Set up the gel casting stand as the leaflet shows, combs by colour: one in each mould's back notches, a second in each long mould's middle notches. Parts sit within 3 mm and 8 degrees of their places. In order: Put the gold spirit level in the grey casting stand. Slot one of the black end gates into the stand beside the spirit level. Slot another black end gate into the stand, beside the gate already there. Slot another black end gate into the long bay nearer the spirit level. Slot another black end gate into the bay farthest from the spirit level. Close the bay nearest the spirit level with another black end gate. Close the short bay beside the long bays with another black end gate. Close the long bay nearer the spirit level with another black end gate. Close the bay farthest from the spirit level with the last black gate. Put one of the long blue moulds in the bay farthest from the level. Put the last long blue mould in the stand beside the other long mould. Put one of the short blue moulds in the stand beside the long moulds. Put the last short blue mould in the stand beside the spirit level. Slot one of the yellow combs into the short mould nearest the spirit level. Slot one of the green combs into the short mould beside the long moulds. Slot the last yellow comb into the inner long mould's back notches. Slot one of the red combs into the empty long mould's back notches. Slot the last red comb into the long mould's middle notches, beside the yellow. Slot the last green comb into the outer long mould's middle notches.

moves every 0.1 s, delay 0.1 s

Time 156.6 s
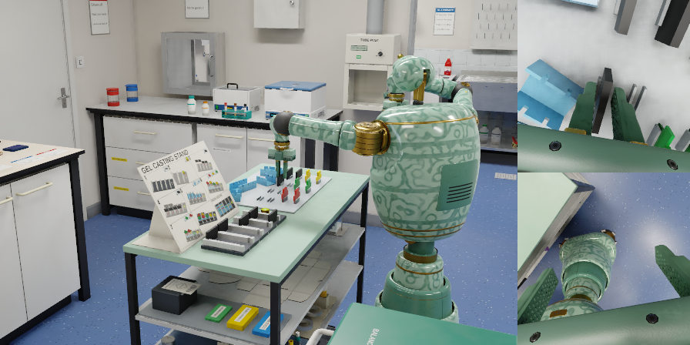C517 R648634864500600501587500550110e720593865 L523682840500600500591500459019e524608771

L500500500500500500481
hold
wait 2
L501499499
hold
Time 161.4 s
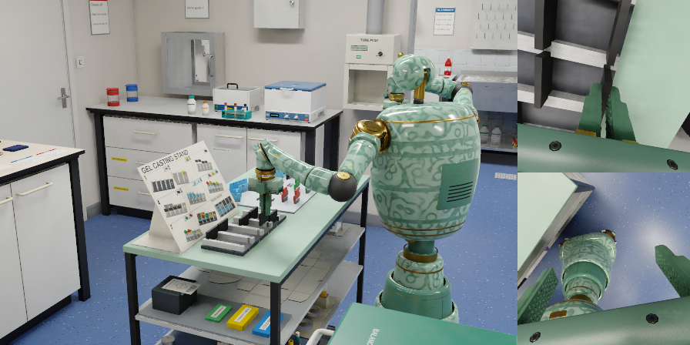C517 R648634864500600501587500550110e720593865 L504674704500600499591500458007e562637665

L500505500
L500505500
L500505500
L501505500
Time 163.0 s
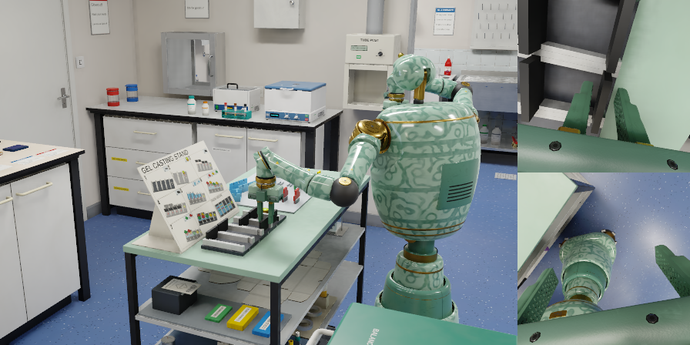C517 R648634864500600501587500550110e720593865 L504680703500600500591500458026e563641665

L501499501
hold
L500499500
hold
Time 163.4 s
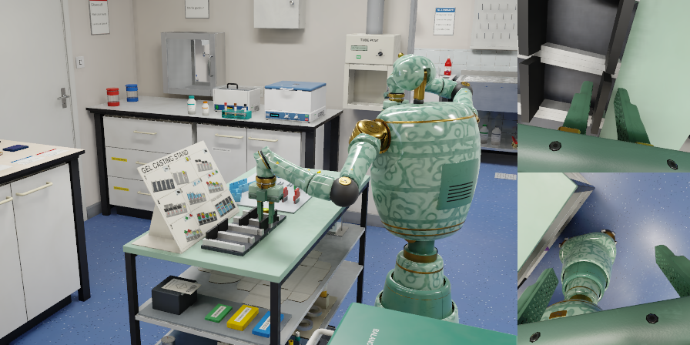C517 R648634864500600501587500550110e720593865 L504680704500600500591500458026e563640665

hold
L500491500e499497499
L501481502e496488497
L504477514e492481496
L508479528e485479500
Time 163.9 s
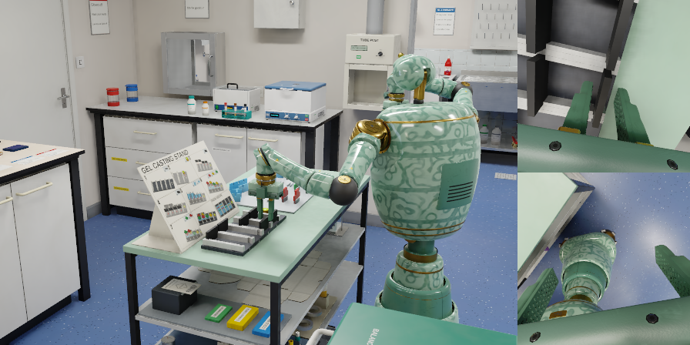C517 R648634864500600501587500550110e720593865 L504675705500600500591500458026e561636665

L511486542e479483505
L513493550500500500503
L513498552
L514500552e468487518
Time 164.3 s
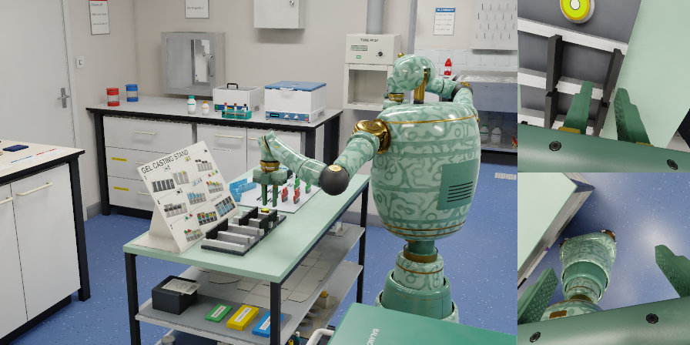C517 R648634864500600501587500550110e720593865 L509670723500600499591500458029e551628668

L514500553e466489522
L514500554e463488529
L513500554
L513499553
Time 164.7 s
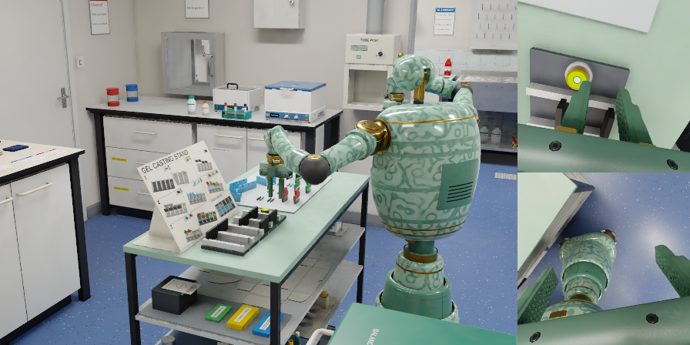C517 R648634864500600501587500550110e720592865 L515670746500600499591500458029e535622680

L514499553
L513499553501499500500
L513500553
L514500554
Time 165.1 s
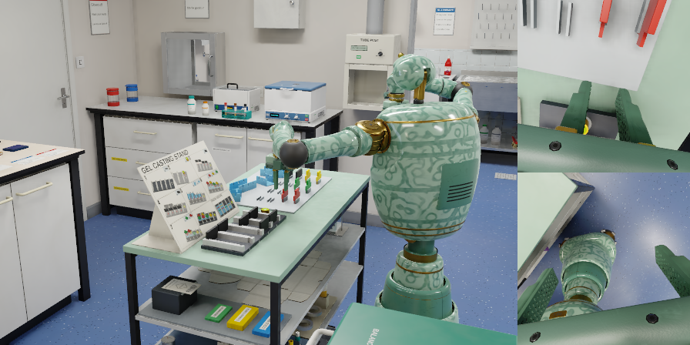C517 R648634864500600501587500550110e720593865 L521670768500600499591500459029e521613700

L513499553
L513499554
L513499554e490483558
L513499555e495484558
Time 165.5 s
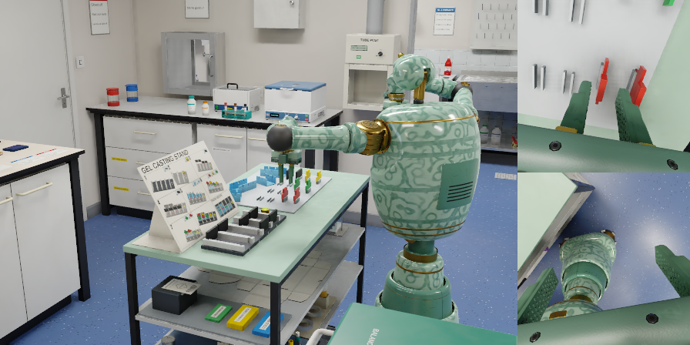C517 R648634864500600501587500550110e720593865 L527670791500600499591500459029e515606724

L512499554e500489558
L512499553e504492555
L513499554
L513499554
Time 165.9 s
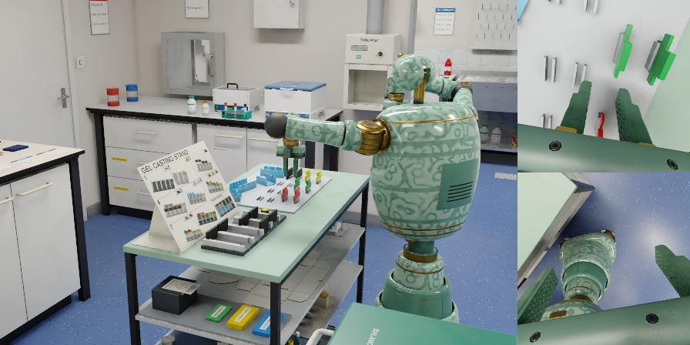C517 R648634864500600501587500550110e720592865 L532670814500600499591500459029e516602748

L513499554
L512499554
L512499554
L512499553
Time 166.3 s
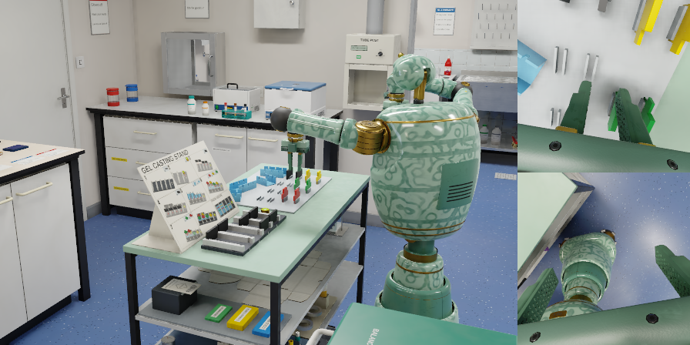C517 R648634864500600501587500550110e720593865 L538670836500600498591499459029e524603771

L511501548
L509504541
L506508528
L502511515
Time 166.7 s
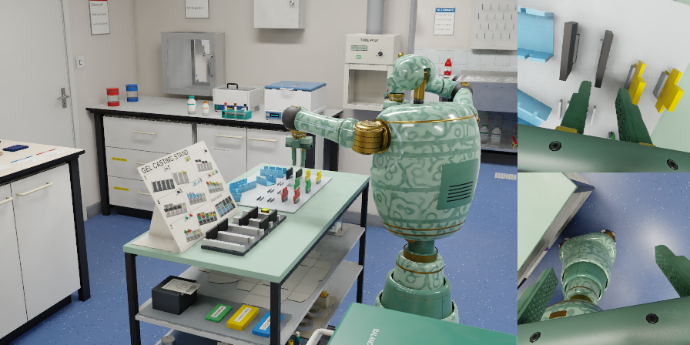C517 R648634864500600501587500550110e720593865 L543672855500600499591499459029e535606786

L499507506
L499502502
hold
hold
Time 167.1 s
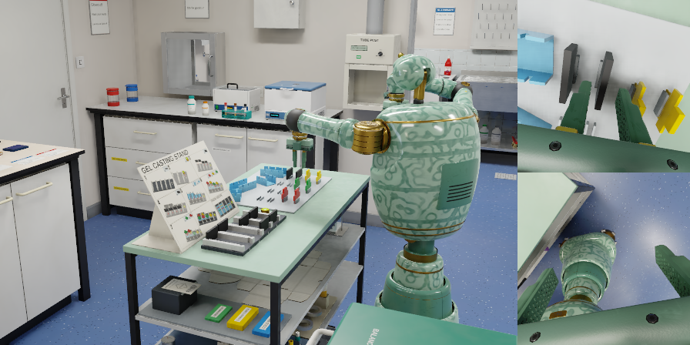C517 R648634864500600501587500550110e720593865 L544675858500600499591500459029e536608787

L499503499
L499508499501500499500
L499513499
L500515500
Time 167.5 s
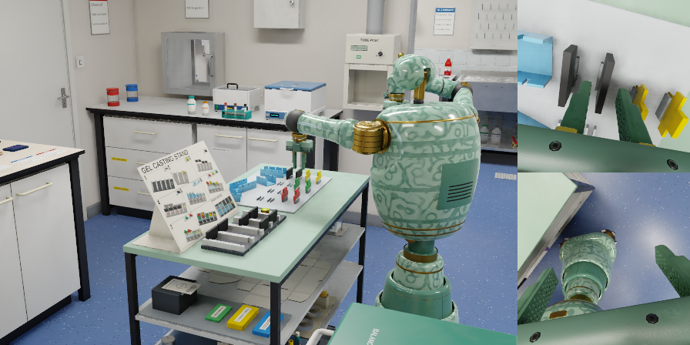C517 R648634864500600500587500550110e720593865 L543678858500600500591500459029e536610787

L501512500
L500507500
L500503499
hold
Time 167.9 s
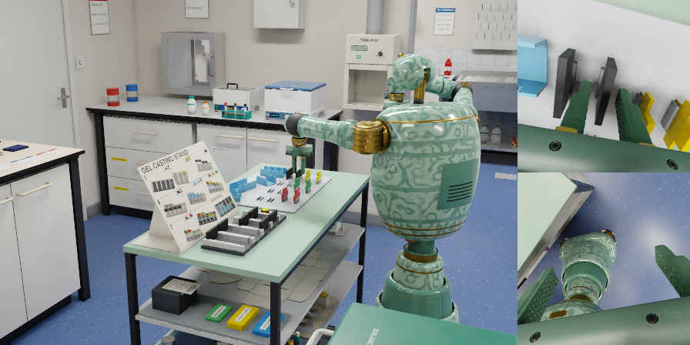C517 R648634864500600500587500550110e720593865 L543682858500600500591500459029e536612787

hold
L500499500500499500471
hold
hold
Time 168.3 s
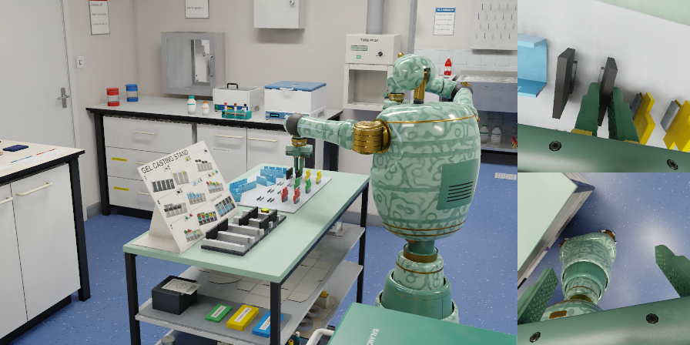C517 R648634864500600500587500550110e720593865 L543682858500600500592500460007e536612787

L500500499
hold
hold
L500490499
L500480499e499485498
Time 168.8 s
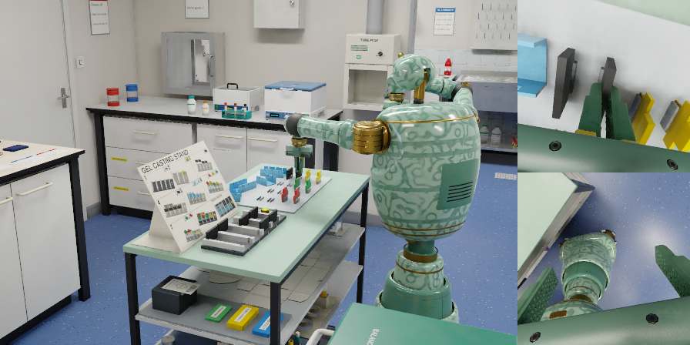C517 R648634864500600500587500550110e720593865 L543681858500600500592500460007e536611787

L500468499
L500460496
L497455486
L493459474
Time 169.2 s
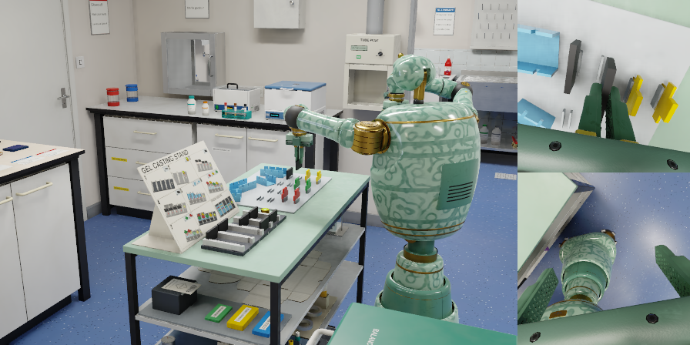C517 R648634864500600500587500550110e720593865 L543665856500600501592500460007e534602784

L489471461499501500500
L487486451
L485495447
L485499446
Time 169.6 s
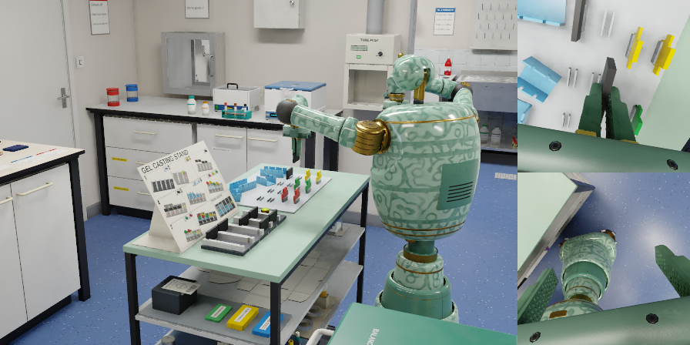C517 R648634864500600500587500550110e720593865 L537657837500600501591501459007e523596766

L486500446
L486500446
L486500446
L485500446
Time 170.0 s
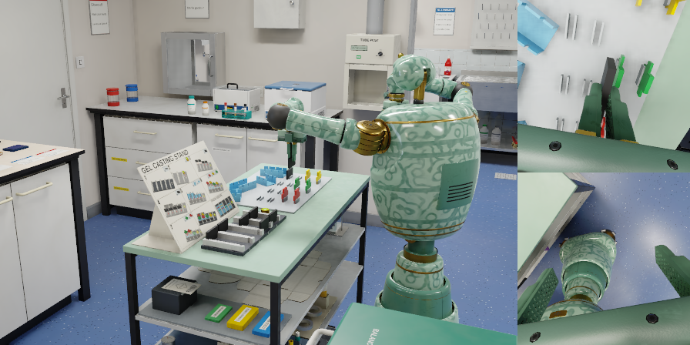C517 R648634864500600500587500550110e720593865 L531657814500600501591500459007e516598743

L485501446
L486501446
L486500446
L485500446
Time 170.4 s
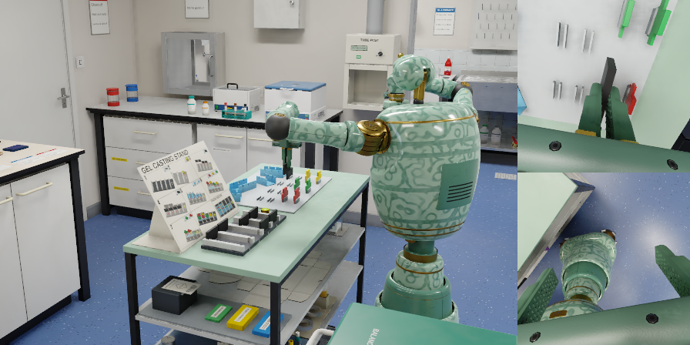C517 R648634864500600500587500550110e720593865 L525657792500600501591500459007e516604720

L486500446
L486500446
L485500447
L485500447
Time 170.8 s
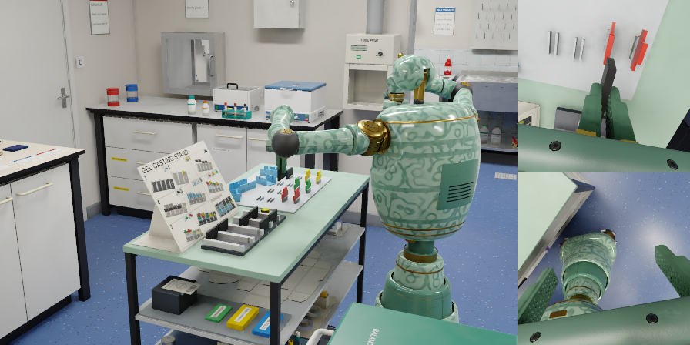C517 R648634864500600500587500550110e720593865 L519657769500600501591500459007e522613698

L486500446e527528458
L486501446
L486501447
L485501447e531507467
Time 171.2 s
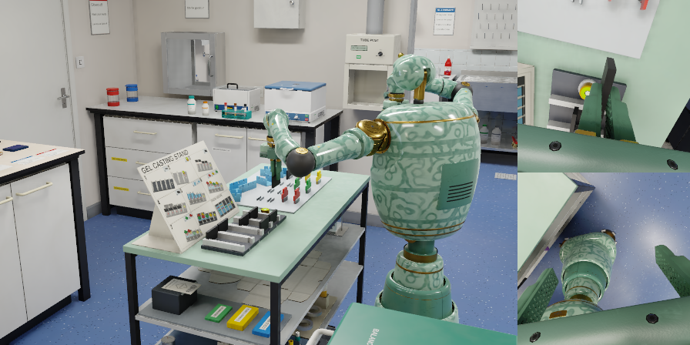C517 R648634864500600500587500550110e720593865 L513657747501600501591500459007e534624681

L485500446499500501500e533498468
L485500446e532492471
L485500445e531492475
Re500500500 L485500446e529493480
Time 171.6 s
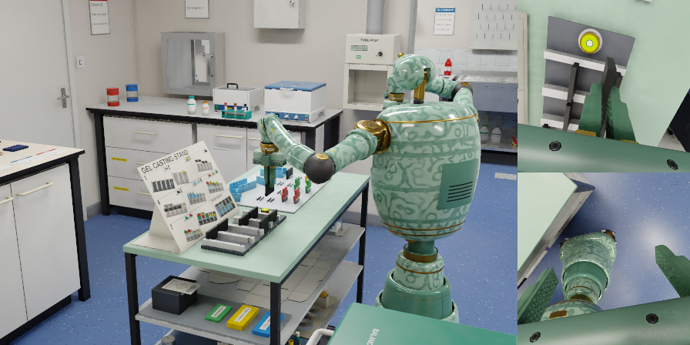C517 R648634864500600500587500550110e720592865 L506657724500600501591500459007e548623669

L486499447e524497485
Re499503501 L485499446e522501488
L485500447e519499490
L486504447
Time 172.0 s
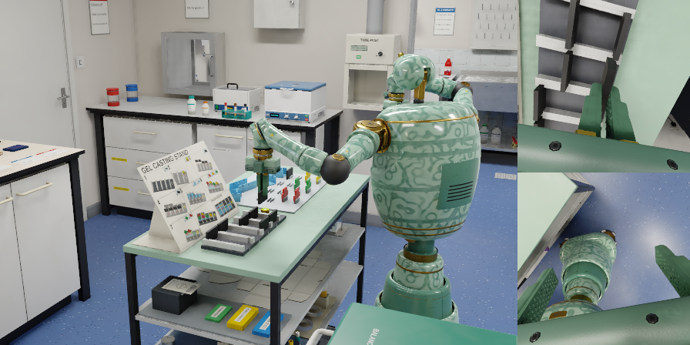C517 R648634864500600500587500550110e720593865 L500657702500600501591500459007e558622663

L487512451499501501500
L488524457
L492530472e505529504
L496530486e505528505
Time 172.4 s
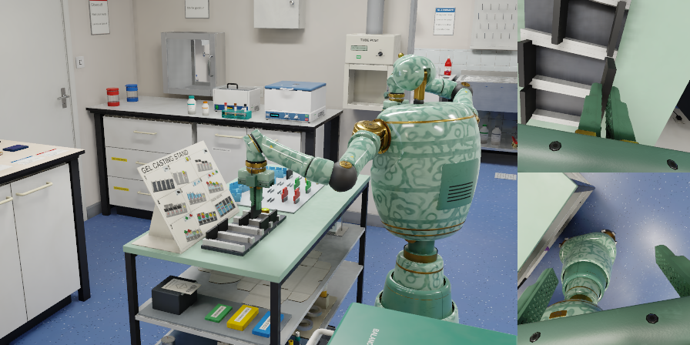C517 R648634864500600501587500550110e720593865 L495666685500600501591500458007e561631663

L499523495e504520504
L500516498e502512503
L500508499e501507502
hold
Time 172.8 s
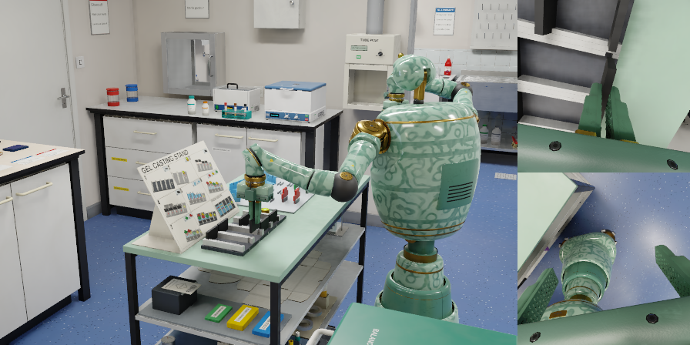C517 R648634864500600501587500550110e720593865 L495673683500600500591500458007e562637664

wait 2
L500500501
L500502501
L501503501500499499500
L501504500
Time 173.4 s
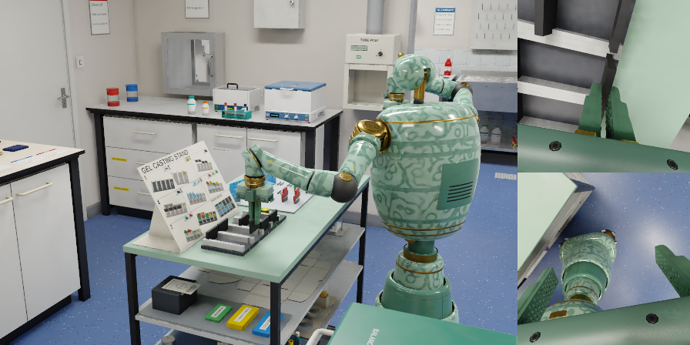C517 R648634864500600501587500550110e720593865 L495674684500600500591500458007e562637665

L500505500
L500505500
L500505499
L501505499
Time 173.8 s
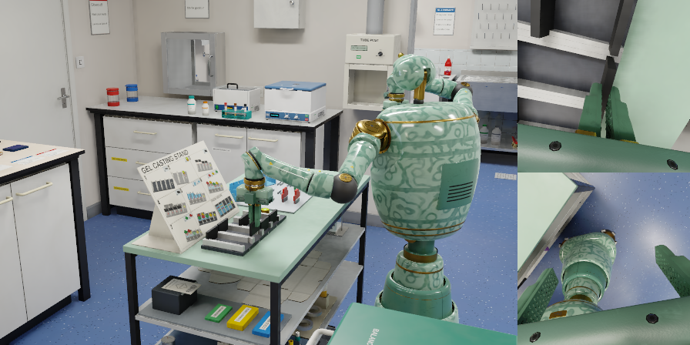C517 R648634864500600501587500550110e720593865 L495676684501600500591499459007e562638665

L501505500
L501505500
L500505500
L500506500
